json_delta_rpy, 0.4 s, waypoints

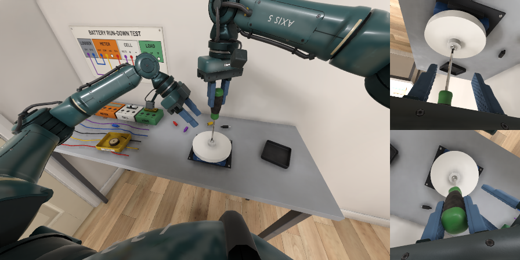R 470 45 1054, 0 0 -100, -63 77 0, 29. L 470 110 982, 6 -65 -76, 100 8 2, 56. Base. Camera 110 21 1242, 74 19 -65, 25 -97 0

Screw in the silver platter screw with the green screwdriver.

{"right": {"position": {"x": 1.7, "y": -2.7, "z": -9.1}, "rotation": {"roll": -0.4, "pitch": 0.2, "yaw": -55.4}, "grip": 0.00}, "left": {"position": {"x": 0.9, "y": 0.1, "z": -0.2}, "rotation": {"roll": 0.0, "pitch": 0.1, "yaw": 0.0}}, "base": {"forward": -0.1, "left": 0.0, "turn_left": 0.0}}
